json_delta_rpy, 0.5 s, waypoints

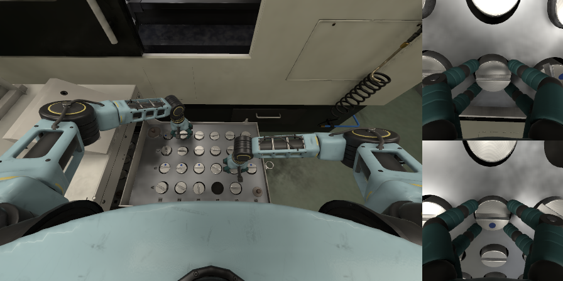R 317 -110 42, 0 0 -100, -1 100 0, 36, tips 19 -26 131, 19 26 131, -19 23 131, -19 -24 131. L 504 150 41, 0 0 -100, -4 100 0, 35, tips 19 27 131, 19 -25 131, -19 -23 131, -19 25 131. Base. Head 0 62. Camera 119 0 697, 47 0 -88, 0 -100 0

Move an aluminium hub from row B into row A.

{"right": {"position": {"x": -1.2, "y": 41.4, "z": 22.9}, "rotation": {"roll": 0.2, "pitch": 0.0, "yaw": 16.5}, "grip": 0.45, "thumb": {"thumb_x": -1.0, "thumb_y": -6.7, "thumb_z": -0.1}, "index": {"index_x": 0.0, "index_y": 7.5, "index_z": 0.1}, "middle": {"middle_x": 0.0, "middle_y": 9.5, "middle_z": 0.1}, "ring": {"ring_x": 0.0, "ring_y": -9.1, "ring_z": 0.1}}, "left": {"position": {"x": -43.5, "y": 39.6, "z": 23.2}, "rotation": {"roll": 0.0, "pitch": 0.3, "yaw": 3.2}, "grip": 0.45, "thumb": {"thumb_x": 0.0, "thumb_y": 6.6, "thumb_z": -0.1}, "index": {"index_x": 0.0, "index_y": -8.3, "index_z": 0.1}, "middle": {"middle_x": 0.0, "middle_y": -10.2, "middle_z": 0.1}, "ring": {"ring_x": 0.0, "ring_y": 8.5, "ring_z": 0.0}}, "base": {"forward": -0.1, "left": 0.0, "turn_left": 0.0}}
